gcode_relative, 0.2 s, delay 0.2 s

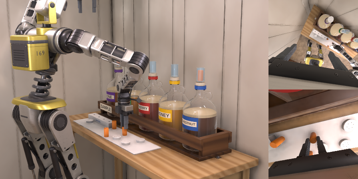R 301 -270 57, 0 0 -100, -30 -95 0, 23. L 427 123 671, 0 0 -100, 0 -100 0, 110. Base. Camera -1051 -1481 589, 75 63 -18, 64 -77 -1

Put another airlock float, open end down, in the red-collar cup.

T1 G91 G1 X1.4 Y0.6 Z20.0 A0.0 B0.0 C0.0 S14.5
